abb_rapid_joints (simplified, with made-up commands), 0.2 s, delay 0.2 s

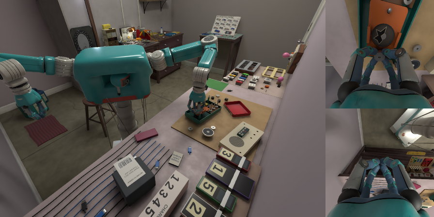R joints 105 90 -84 124 113 -88 -33, 369 -318 177, 0 0 -100, 3 100 0, 5, tips 0 -9 124, 9 0 124, 0 9 123, -9 0 123. L joints 70 103 -70 123 -80 77 121, 357 430 75, 0 -1 -100, 9 100 -1, 18, tips 0 15 122, 16 0 122, 0 -16 122, -15 0 122. Torso joints 339. Base. Camera 984 138 598, -79 13 -60, 18 98 -2
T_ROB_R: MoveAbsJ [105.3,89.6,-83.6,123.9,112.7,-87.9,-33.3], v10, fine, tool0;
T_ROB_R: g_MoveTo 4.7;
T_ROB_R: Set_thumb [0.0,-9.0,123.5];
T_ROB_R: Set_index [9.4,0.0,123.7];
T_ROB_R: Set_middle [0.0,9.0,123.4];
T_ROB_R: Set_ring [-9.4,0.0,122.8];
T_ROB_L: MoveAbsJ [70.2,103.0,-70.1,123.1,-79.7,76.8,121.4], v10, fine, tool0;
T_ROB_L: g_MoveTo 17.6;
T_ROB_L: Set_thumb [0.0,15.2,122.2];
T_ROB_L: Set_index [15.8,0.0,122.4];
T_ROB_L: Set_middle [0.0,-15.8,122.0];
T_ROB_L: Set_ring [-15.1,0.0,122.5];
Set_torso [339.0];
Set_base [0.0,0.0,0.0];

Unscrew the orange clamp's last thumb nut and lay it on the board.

T_ROB_R: g_MoveTo 4.1;
T_ROB_R: Set_thumb [0.0,-8.8,123.4];
T_ROB_R: Set_index [9.8,0.0,123.4];
T_ROB_R: Set_middle [0.0,9.2,122.7];
T_ROB_R: Set_ring [-9.1,0.0,122.6];
T_ROB_L: MoveAbsJ [69.7,103.0,-70.3,123.4,-80.2,76.3,121.6], v10, fine, tool0;
T_ROB_L: g_MoveTo 2.9;
T_ROB_L: Set_thumb [0.0,-3.3,111.1];
T_ROB_L: Set_index [-10.2,1.0,105.4];
T_ROB_L: Set_middle [0.0,8.9,106.2];
T_ROB_L: Set_ring [10.8,1.0,104.5];
Set_base [-0.2,0.0,0.0];
